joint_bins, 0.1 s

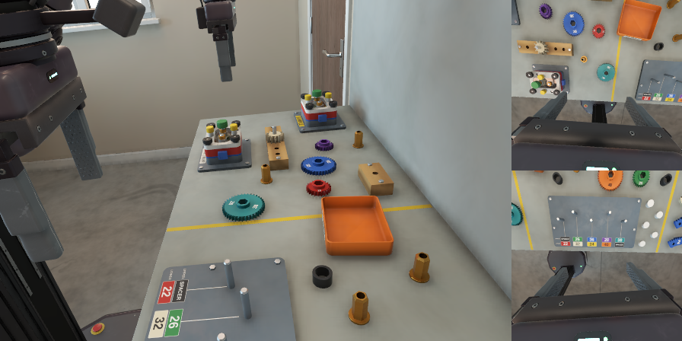R joints 14 137 -9 117 -74 44 113, 340 -437 313, 0 0 -100, 0 -100 0, 110. L joints 135 0 -121 76 -73 51 153, 512 -5 316, 0 0 -100, -14 -99 0, 110. Torso joints 766. Base. Camera 483 -712 470, 8 87 -49, 99 -14 -9

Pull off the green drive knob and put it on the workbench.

128 128 128 128 128 128 128 255 136 137 117 142 140 130 90 255 129 128 128 128
